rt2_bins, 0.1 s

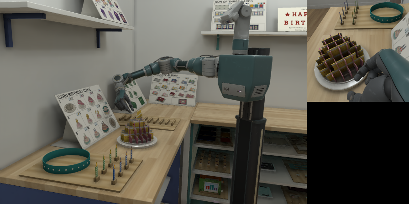R 373 -494 140, -36 54 -76, 88 48 -8, 11, tips 15 28 125, 16 65 126, 6 44 74, -10 40 66, -21 39 59. Base. Camera 1180 802 504, -59 -78 -20, -80 60 2

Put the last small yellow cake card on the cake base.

0 120 121 127 127 127 114 226 128 128 128 128 128 128 128 128 128 128 128 128 128 128 128 128 128 128
